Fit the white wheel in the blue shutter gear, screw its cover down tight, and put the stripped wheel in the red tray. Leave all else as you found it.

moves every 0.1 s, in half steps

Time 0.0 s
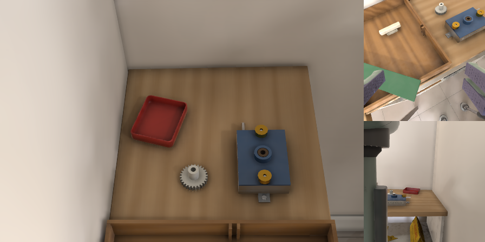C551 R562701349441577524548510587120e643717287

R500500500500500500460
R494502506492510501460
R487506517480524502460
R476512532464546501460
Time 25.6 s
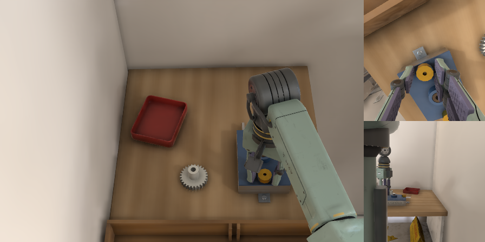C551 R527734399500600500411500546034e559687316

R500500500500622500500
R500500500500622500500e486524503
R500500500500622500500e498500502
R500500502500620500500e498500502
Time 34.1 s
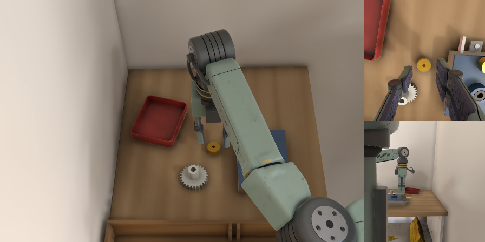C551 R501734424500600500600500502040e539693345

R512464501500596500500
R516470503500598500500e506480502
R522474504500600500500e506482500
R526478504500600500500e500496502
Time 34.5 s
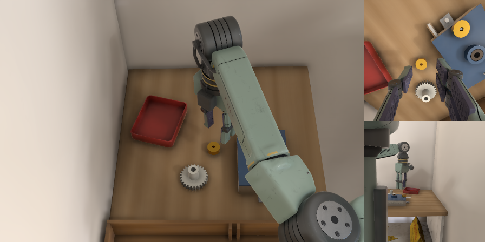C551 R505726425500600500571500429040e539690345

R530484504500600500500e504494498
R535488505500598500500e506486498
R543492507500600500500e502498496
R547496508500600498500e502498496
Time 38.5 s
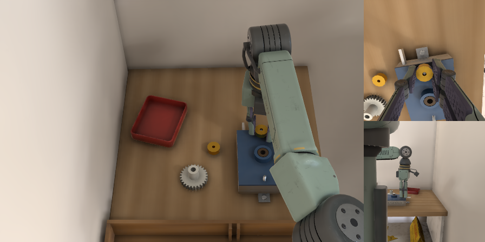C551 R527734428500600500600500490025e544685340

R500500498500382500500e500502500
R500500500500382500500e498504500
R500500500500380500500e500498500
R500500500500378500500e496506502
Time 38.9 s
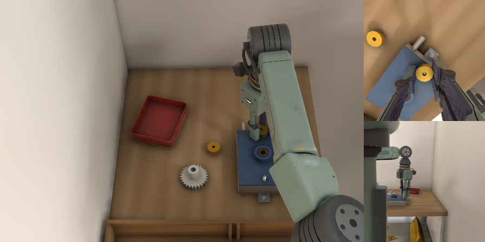C551 R527734428500600500579500562025e543685340

R500500500500382500500e502494500
R500500500500382500500e500500500
R502500500500382500500e500500500
R500500500500382500500e500502500
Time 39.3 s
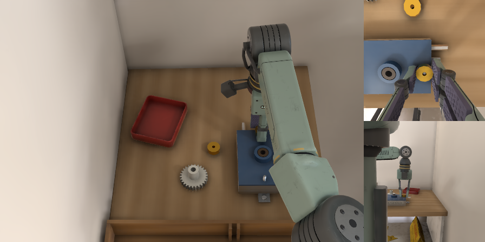C551 R527734428500600500493500600025e543685340

R502500500500382500500e498504500
R500500500500382500500e500500500
R500500500500382500500e500498500
R500500500500382500500e504494500
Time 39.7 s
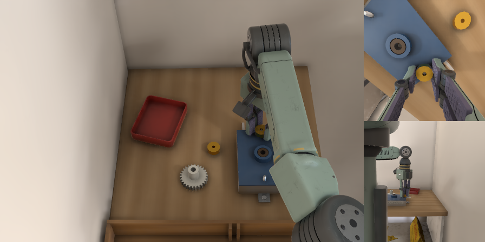C551 R527734428500600500420500560025e543685340

R500500500500390500500
R500500500500428500500
R500500500500474500500
hold
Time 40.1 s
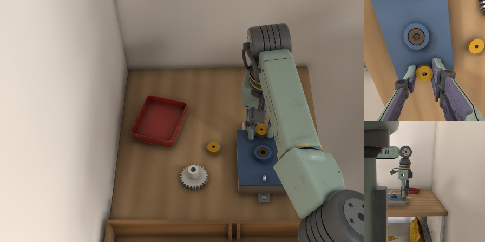C551 R527734428500600500402500522025e545681340

hold
R500500500500500500510
R500500500500500500509
hold
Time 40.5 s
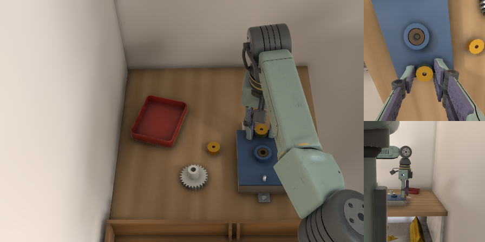C551 R527734428500600500402500522032e545681340

hold
R500500500500526500500
R500500500500574500500e482534501
R500500500500610500500
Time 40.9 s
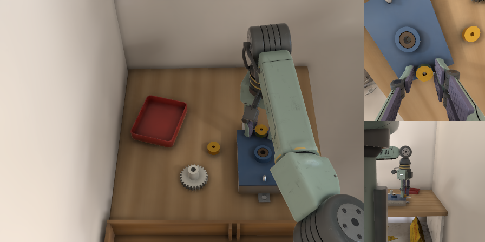C551 R527734428500600500416500554034e544684340

R500500500500622500500
R500500500500620500500e479548508
R500500500500624500500e486530505
R500502500500622500500e494512502
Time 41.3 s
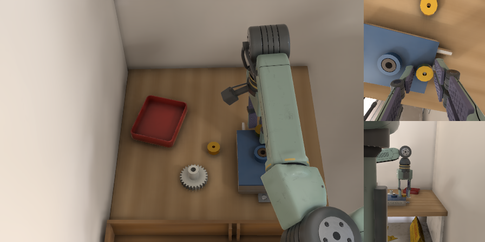C551 R527734428500600500489500599034e540693341

R500500500500622500500e500496502
R500500502500626500500e500498502
R500500500500622500500e504492500
R500500500500622500500
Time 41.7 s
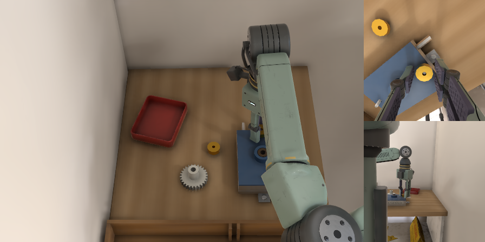C551 R527734428500600500571500570034e540693341

R500500500500622500500e502496498
R500500500500622500500
R500498500500624500500e502494498
R500500502502626500500e498506500
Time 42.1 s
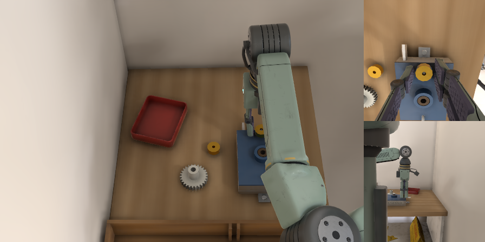C551 R527734428500600500599500488034e540694341

R500500500500624500500e504492498
R500502500500624500500
R500500500500622500500e500500500
R500500500500622500500e500500500
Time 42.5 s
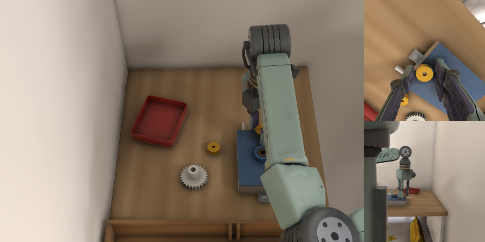C551 R527734428500600500552500415034e539694341

R500500498500626500500e504490498
R500500500500622500500e500500500
R500500500500624500500e502494500
R500500500500596500466
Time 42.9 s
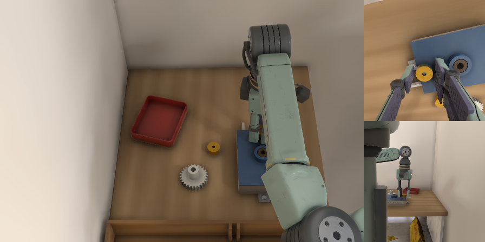C551 R527734428500600500467500405034e540693341

R500500500500548500500
hold
hold
hold
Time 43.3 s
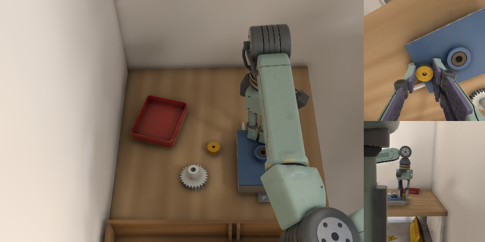C551 R527734428500600500456500410026e539694341

hold
hold
hold
R500500500500474500500
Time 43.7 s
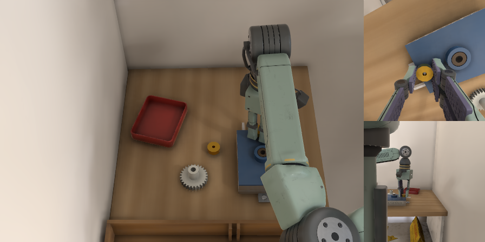C551 R527734428500600500457500410025e539694341

R500500500500426500500
R500498500500390500500e522452494
R500498498500378500500
R500498498500376500500e514472497
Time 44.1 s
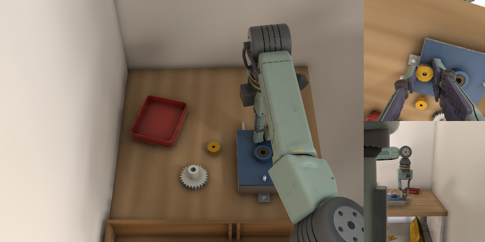C551 R527734428500600500534500406025e543686340

R500498498500376500500e506486500
R500498500500378500500e498500502
R500498500500376500500e498502502
R500498500500376500500e500502500
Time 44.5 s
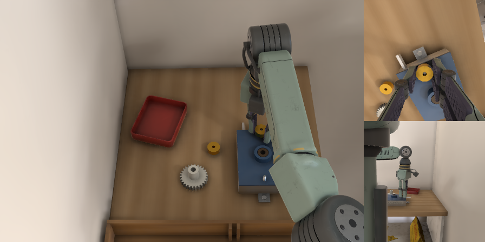C551 R527734428500600500590500457025e543685340

R500498498500376500500e498504502
R502498498500376500500e502496500
R502498500500378500500e500500500
R502498500500378500500e500498500
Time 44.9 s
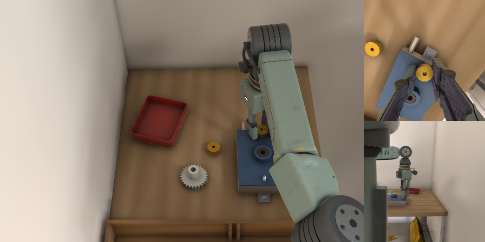C551 R527734428500600500584500554025e543685340

R500498500500378500500e498502500
R500498500500378500500e498502500
R500498500500378500500e502498500
R500498500500378500500e504494500
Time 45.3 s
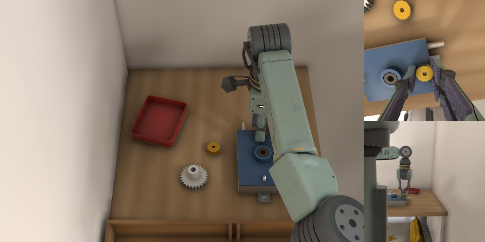C551 R527734428500600500522500598025e543685340

R500498500500376500500e504492500
R500498500500378500500e500500500
R500498500500378500500e502496500
R500498500500378500500e500500500
